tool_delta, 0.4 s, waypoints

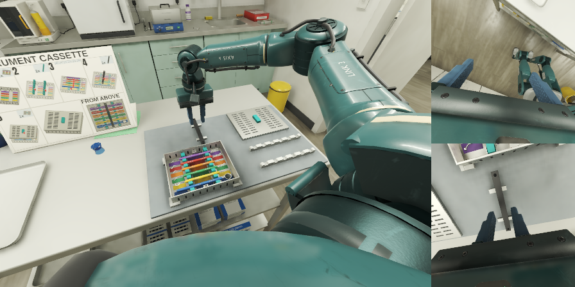R -67 385 493, -1 100 -1, -94 -1 -34, 31. L -480 136 -104, 0 100 0, 81 0 58, 110. Base. Head -35 46. Camera 464, 0 72 70, 100 0 0

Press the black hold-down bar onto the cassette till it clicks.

R498499502501500502500 L500500500 B500500500 E500500
